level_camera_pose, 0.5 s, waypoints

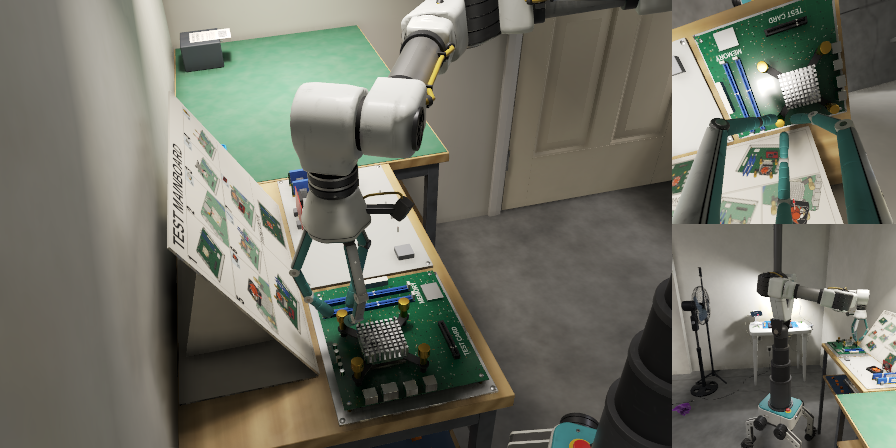R -25 611 620, 0 100 0, -55 0 -83, 24, tips 0 -18 199, 16 9 199, -16 9 199. Camera 681, -3 60 80, 100 6 0
R494653405500600500445500417024t500500500i500500500m500500500

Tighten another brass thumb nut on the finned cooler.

R493656407500600500446500416018t500504500i497498500m503498500
